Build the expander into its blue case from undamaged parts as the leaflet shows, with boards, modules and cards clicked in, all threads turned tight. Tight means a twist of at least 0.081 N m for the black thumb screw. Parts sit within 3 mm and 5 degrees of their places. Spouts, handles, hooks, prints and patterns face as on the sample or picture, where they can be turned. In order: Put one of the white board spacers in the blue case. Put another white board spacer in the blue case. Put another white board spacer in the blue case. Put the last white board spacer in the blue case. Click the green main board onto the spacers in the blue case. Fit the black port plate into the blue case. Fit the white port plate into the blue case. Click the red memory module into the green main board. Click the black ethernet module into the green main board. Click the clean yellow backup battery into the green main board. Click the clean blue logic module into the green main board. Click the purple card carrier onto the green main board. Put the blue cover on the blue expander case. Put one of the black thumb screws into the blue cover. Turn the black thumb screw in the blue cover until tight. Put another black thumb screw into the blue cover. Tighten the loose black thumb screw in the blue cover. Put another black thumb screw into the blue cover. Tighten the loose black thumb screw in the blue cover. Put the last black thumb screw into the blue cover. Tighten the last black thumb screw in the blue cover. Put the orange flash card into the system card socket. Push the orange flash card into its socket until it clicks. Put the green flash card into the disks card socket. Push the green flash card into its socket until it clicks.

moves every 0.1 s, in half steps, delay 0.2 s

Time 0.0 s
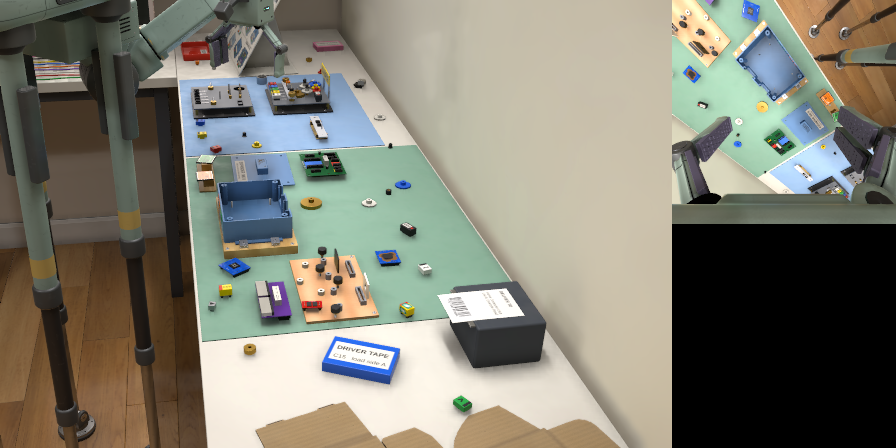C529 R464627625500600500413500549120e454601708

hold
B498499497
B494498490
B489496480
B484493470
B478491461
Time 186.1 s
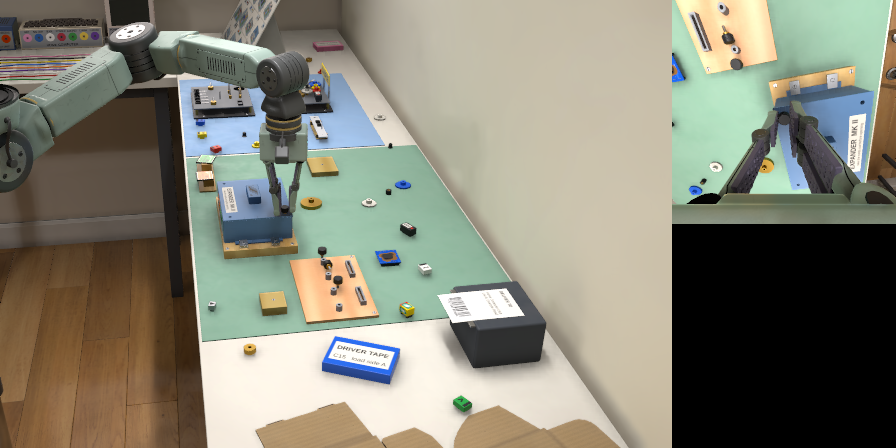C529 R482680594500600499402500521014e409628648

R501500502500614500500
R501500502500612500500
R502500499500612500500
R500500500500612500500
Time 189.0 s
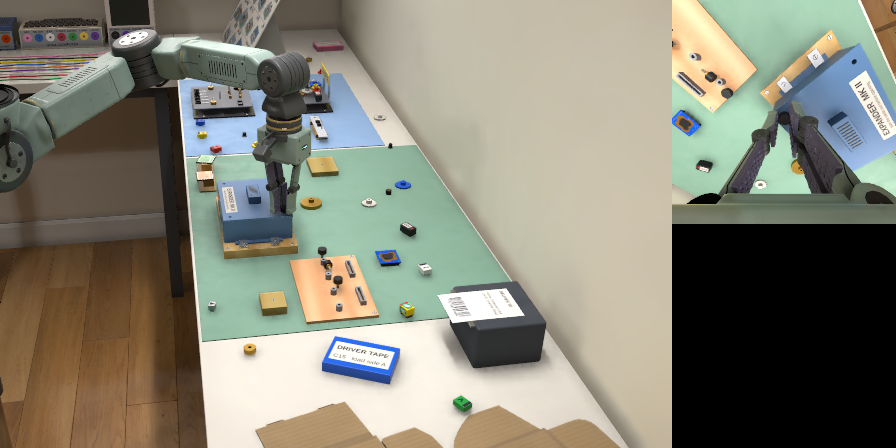C529 R482680594500600499426500567014e410632648

R500500500500614500500
R500500500500602500500
R500500500500566500500
R500500500500524500500
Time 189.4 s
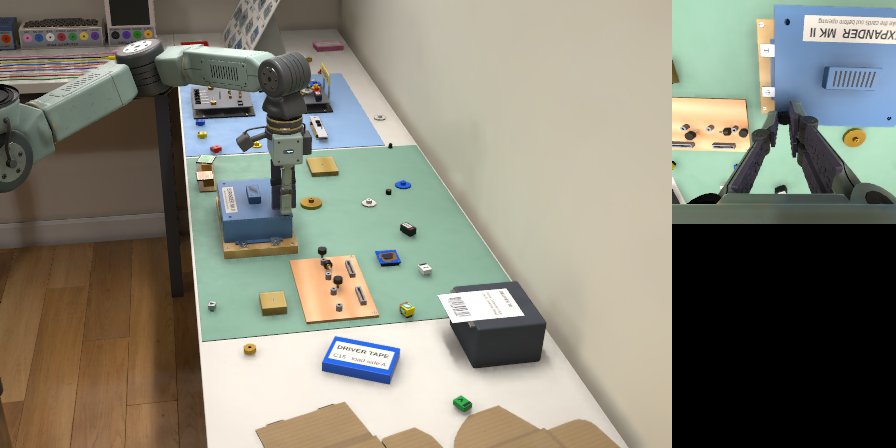C529 R482680594499600499499501600014e411636648

hold
hold
R500500500500500500510
R500500500500500500508
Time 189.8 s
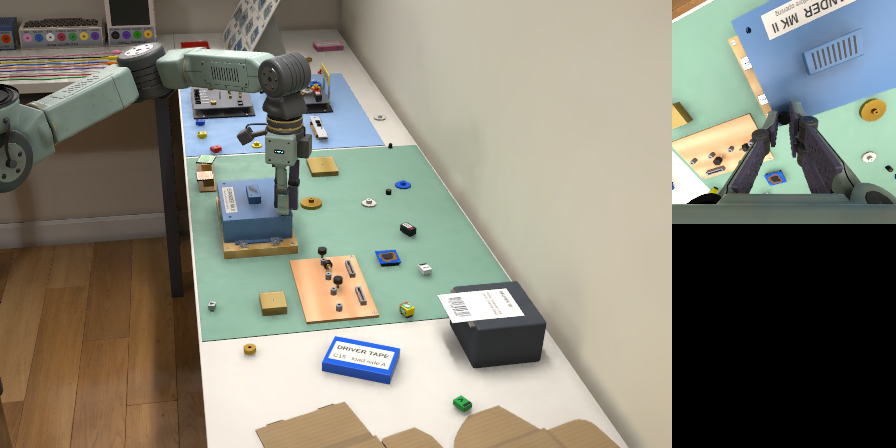C529 R482680594499600500518501598014e411636648

hold
hold
hold
hold
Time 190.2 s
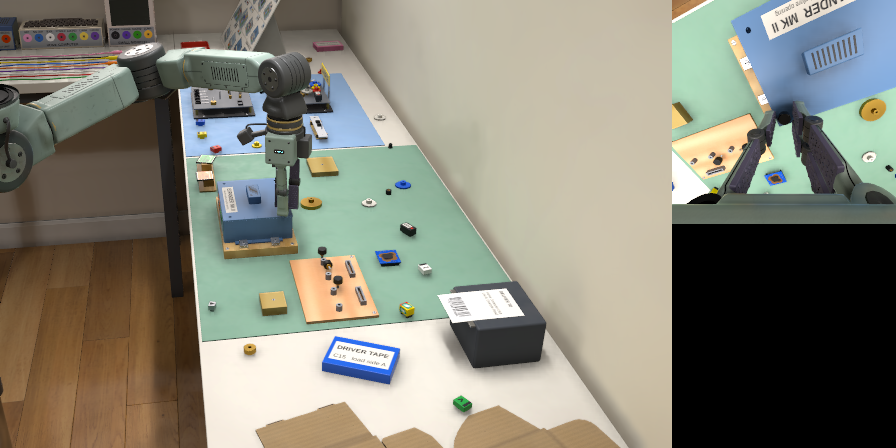C529 R482680594499600500518501598022e411636648

R502480496
R507464490500494500503e506470488
R513470478500462500500e507446480
R521484464500426500500e516446471
R529496456500408500500
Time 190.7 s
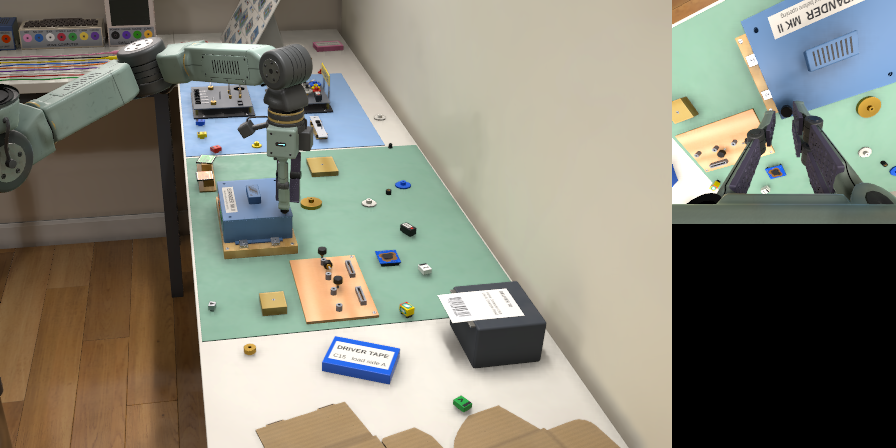C529 R483675592499600499507501600025e412630645

R531504449500406500500
R530508450500404500500e532494463
R528510454500404497500e532500466
R529512456500404497500
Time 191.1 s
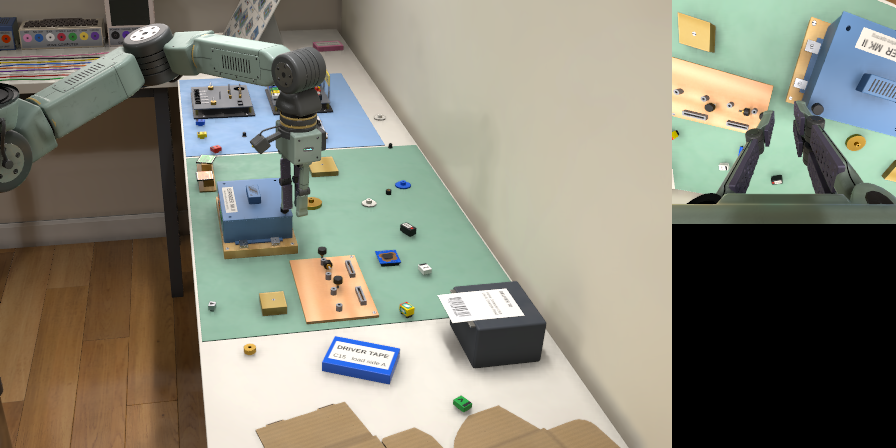C529 R490675581499600499440500580025e419625637

R529514453499404498500
R528514451500404500500
R529514453500404500500
R531514452499406498500
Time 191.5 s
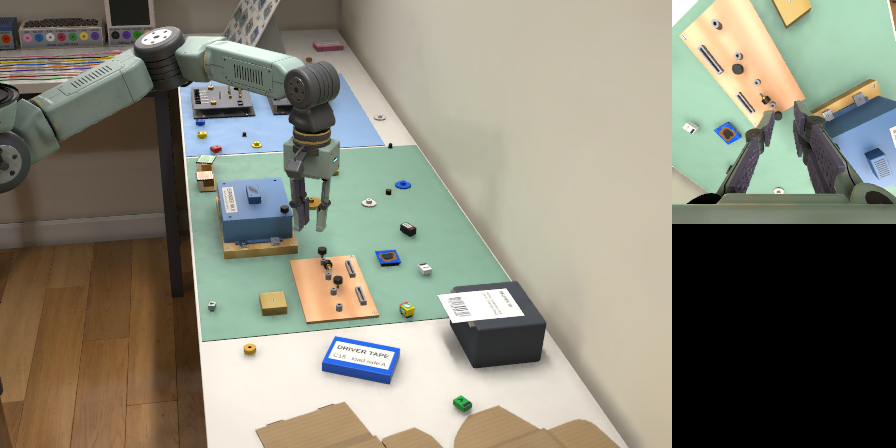C529 R497678570500600500401500511025e426623628

R531514452499404498500
R530514450502404499500
R528514451502406499500
R523512460499422498500
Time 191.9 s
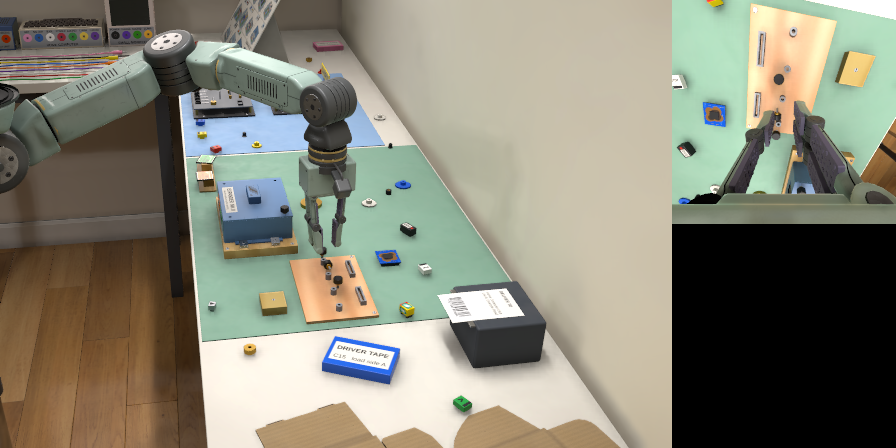C529 R503681561500600500413500450025e432622617

R518508471499442498500
R510504487499468498500
hold
R500500500
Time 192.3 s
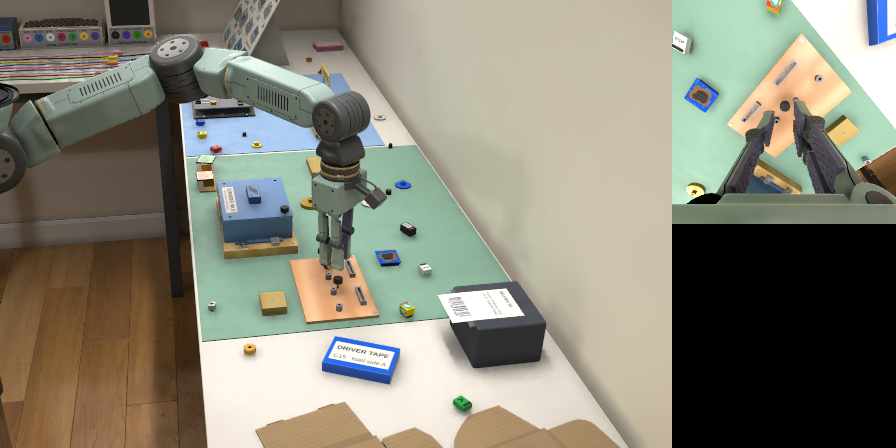C529 R507683554501600500444500417025e436622610

hold
hold
hold
R498520501501500502500
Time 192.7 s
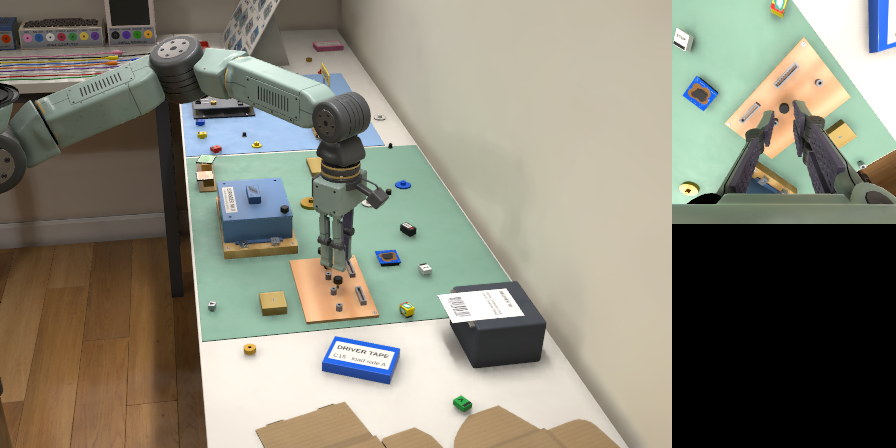C529 R507683554501600500444500417025e436622610

R500538500
R500538500
R500526500
R500520500
R500518500
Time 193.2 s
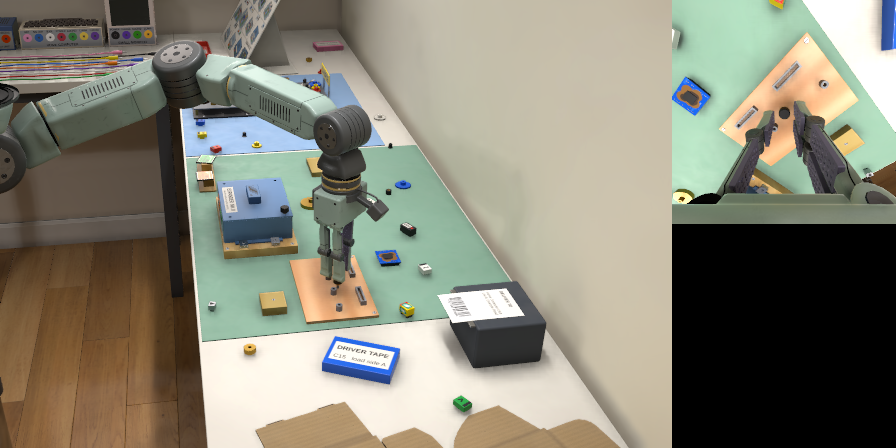C529 R507690554500600500444500417025e436626611

hold
R500504500
R500500500500500500487
hold
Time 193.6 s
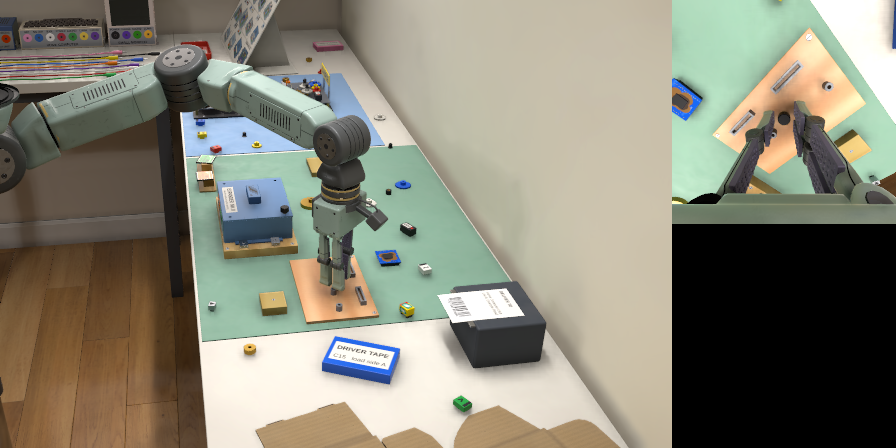C529 R507693554500600500444500417025e437627611

hold
hold
hold
hold
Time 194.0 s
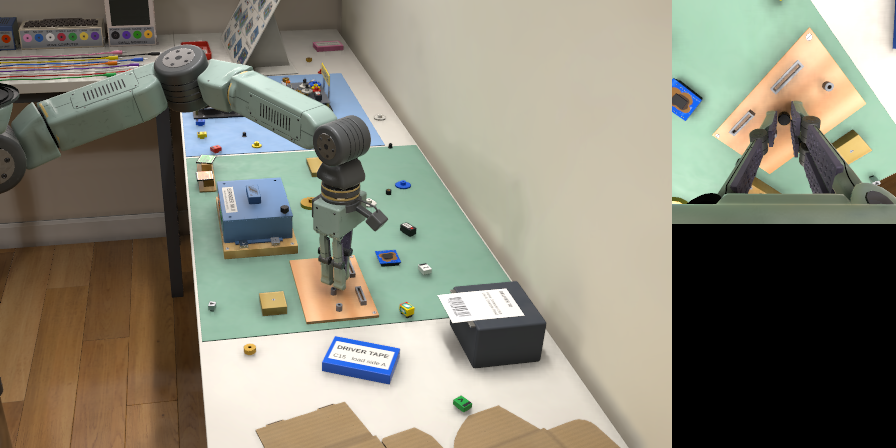C529 R507693554500600500444500417014e437627611

R500500500500500500496
hold
hold
hold
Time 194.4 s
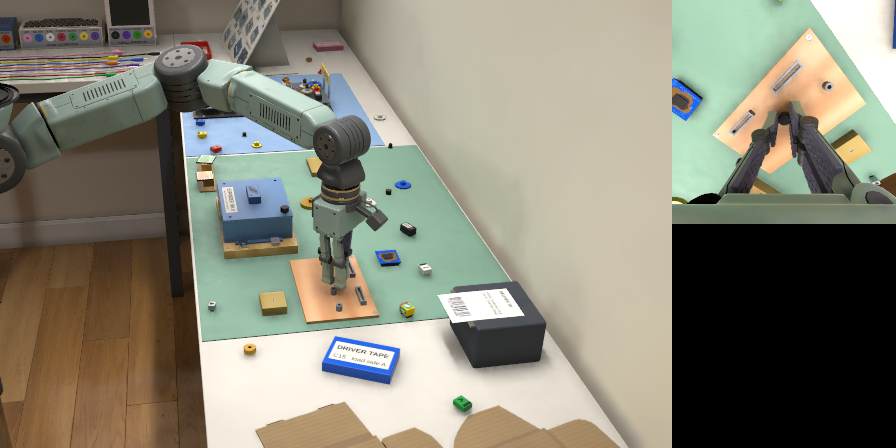C529 R507693554500600500444500417014e437627611

hold
R500480500
R500462503500496500500
R492452519500480500500
R483454538500458500500
R477462555500434500500e471478544
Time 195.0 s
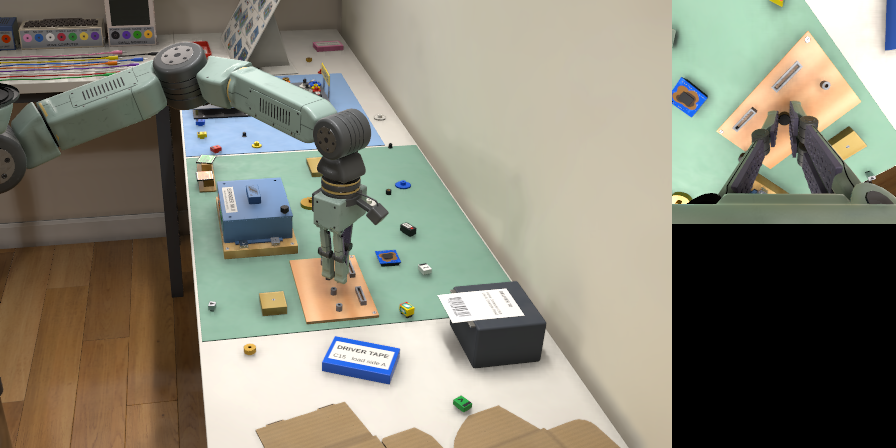C529 R506687555500600500446500416014e435623612

R471470567500418503500e465486554
R469474576500410503500e463496560
R468472577500408500500e460494560
R468474574500408500500e461500557
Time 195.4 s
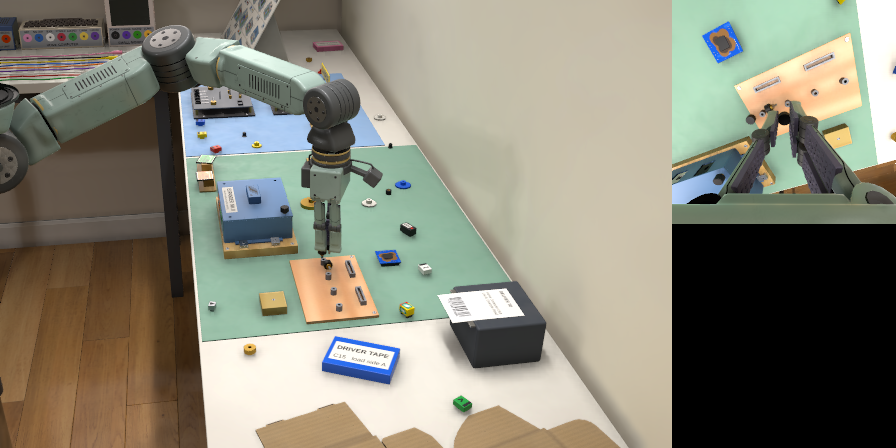C529 R501679567500600500496500400014e428620623

R468474574501408502500e459498551
R470478573501408502500e455488544
R471480572501408502500e455496544
R469486576500408500500e452500546
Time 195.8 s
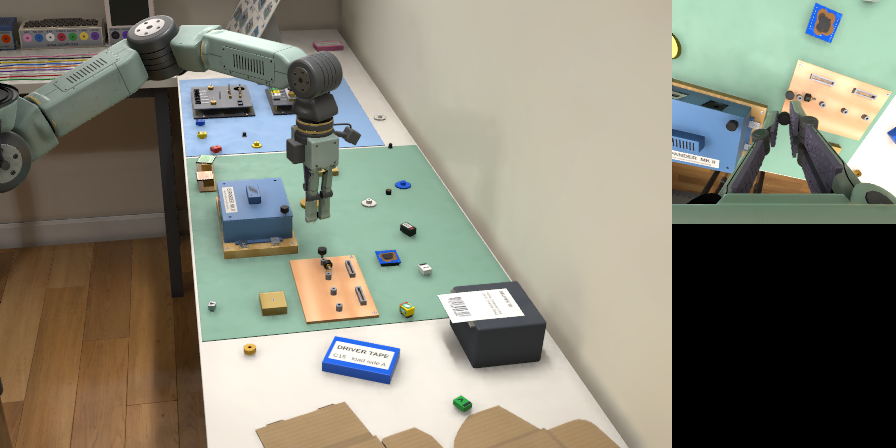C529 R494674584500600500560500420014e418618635

R467494580498408501500
R466498578498408501500e448502544
R468502577501408502500e451510542
R469506578501408502500e448498534
